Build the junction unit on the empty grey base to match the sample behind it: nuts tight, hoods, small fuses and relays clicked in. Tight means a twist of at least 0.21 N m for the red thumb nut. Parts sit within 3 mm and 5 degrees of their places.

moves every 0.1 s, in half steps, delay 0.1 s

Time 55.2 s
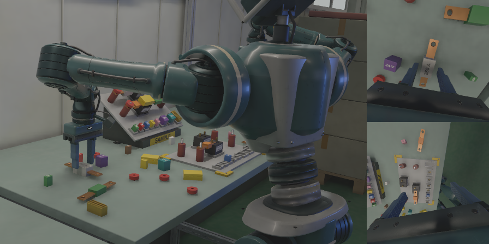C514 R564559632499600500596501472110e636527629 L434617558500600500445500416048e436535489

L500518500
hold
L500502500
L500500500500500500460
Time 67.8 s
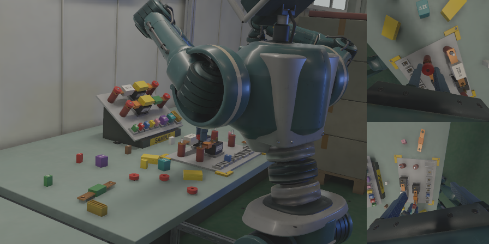C514 R564559632499600500596501472110e636527629 L520600599500600501468499595029e481508548

hold
hold
L500502500498500502500
L502506498
L502510498
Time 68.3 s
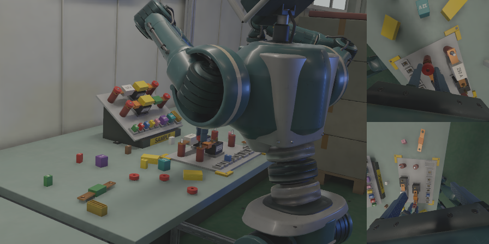C514 R564559632499600500596501472110e636527629 L520601599499600500468500595029e482508549

L500510498
L500510500
L500510500
L500510500
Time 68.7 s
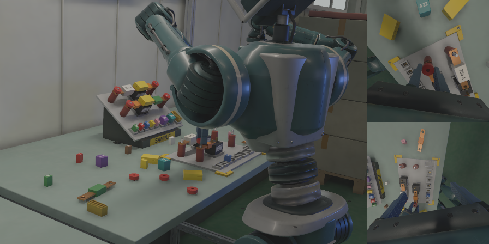C514 R564559632499600500596501472110e636527629 L520603599499600500468500595029e482510549

L500510500
L500508500
hold
hold
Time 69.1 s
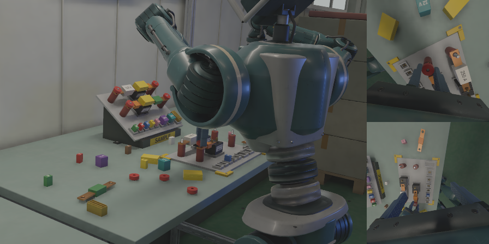C514 R564559632499600500596501472110e636527629 L520605599499600500468500595029e482510550

L500502500500544500500
L500502500500586500500
L500502500500604500500
L502500502500608500500
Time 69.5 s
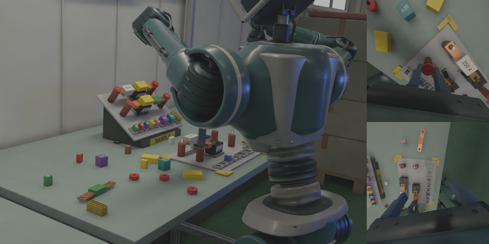C514 R564559632499600500596501472110e636527629 L520605599499600500516500599029e479513550

L502500502500610500500
L502500502500608500500
L502500502498608500500
L502500502498606500500
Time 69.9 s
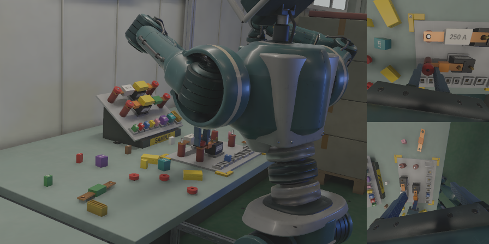C514 R564559632499600500596501472110e636527629 L520605598499600500582501557029e476518549

L501500504500606500500
L501500504500608500500
L503500505500608500500
L504500503500608498500
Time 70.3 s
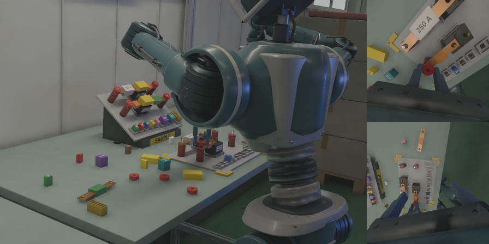C514 R564559632499600500596501472110e636527629 L520605598498600500598501482029e473523549

L504498503500608498500
L504498503500608498500
L504498503500608498500
L506498503500608498500e500510502
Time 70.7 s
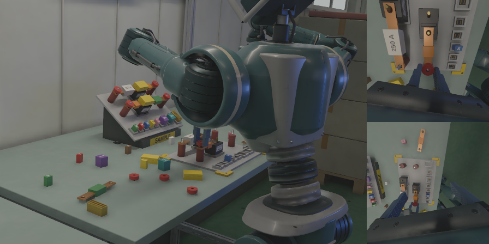C514 R564559632499600500596501472110e636527629 L520605599498600500565501424029e472526549

L506498503498608498500
L506498503498606498500
L506498501498608498500
L506498501498608498500
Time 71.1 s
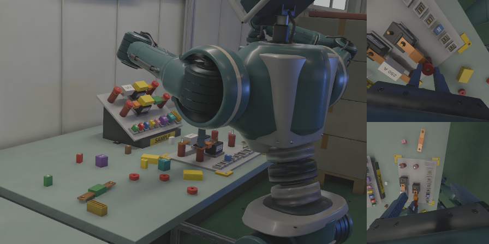C514 R564559632499600500596501472110e636527629 L520605599498600500491500400029e471528549

L506498501498608498500
L506498501498608500500
L504498501498608500500
L504498501498608500500
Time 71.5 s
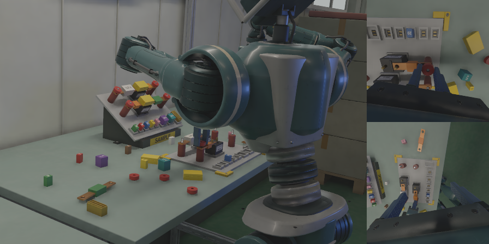C514 R564559632499600500596501472110e636527629 L520605599498600500423499436029e470531549

L504498499498608500500
L504496499498608500500e500502500
L504496499498608500500
L502496498498600500500
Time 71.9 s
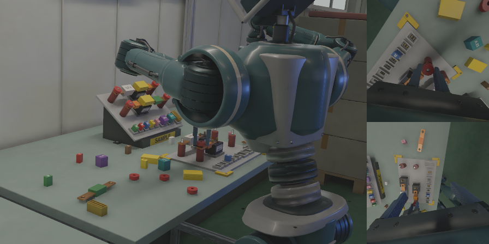C514 R564559632499600500596501472110e636527629 L520605599499600500401499510029e469533549

L502496500500564500500
L502496500500524500500
hold
hold
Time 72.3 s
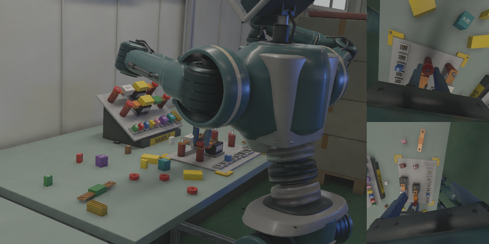C514 R564559632499600500596501472110e636527629 L520605599499600500412499547029e469534549

L500500500
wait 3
L500500500500500500510
L500500500500500500508
hold
hold
